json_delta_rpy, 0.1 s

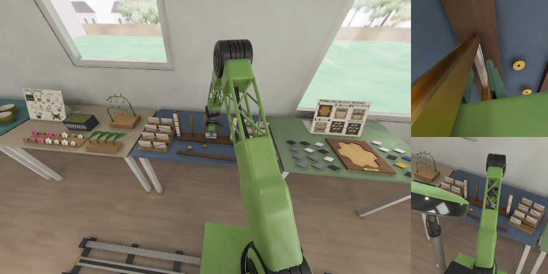R 862 247 807, 8 0 -100, -100 0 -8, 28. Base. Camera 21 204 1588, 71 8 -70, 11 -99 0

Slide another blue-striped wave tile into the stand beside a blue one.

{"arm": {"position": {"x": -1.0, "y": -0.1, "z": 6.9}}}
